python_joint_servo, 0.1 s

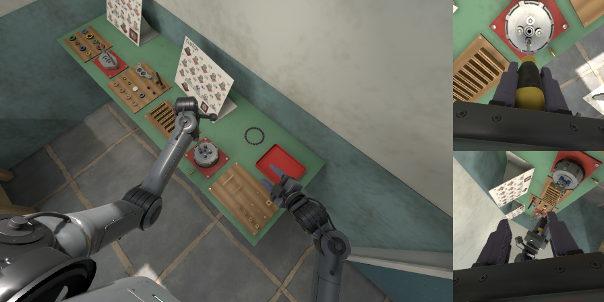R joints -1 6 -12 101 -52 -34 -34, 467 6 1133, 45 72 -54, -79 4 -61, 52. L joints 14 4 8 79 27 -94 80, 498 362 1035, 0 0 -100, -90 -43 0, 31. Torso joints 729. Base. Head 31 67. Camera 210 30 1838, 34 20 -92, 52 -86 0
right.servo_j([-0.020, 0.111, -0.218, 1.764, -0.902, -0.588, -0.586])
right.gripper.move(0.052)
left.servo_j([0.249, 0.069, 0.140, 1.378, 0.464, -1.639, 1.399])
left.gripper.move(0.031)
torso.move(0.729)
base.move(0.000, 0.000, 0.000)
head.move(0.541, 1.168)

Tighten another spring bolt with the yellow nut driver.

left.servo_j([0.235, 0.062, 0.192, 1.398, 0.240, -1.631, 1.087])
left.gripper.move(0.000)
head.move(0.539, 1.168)
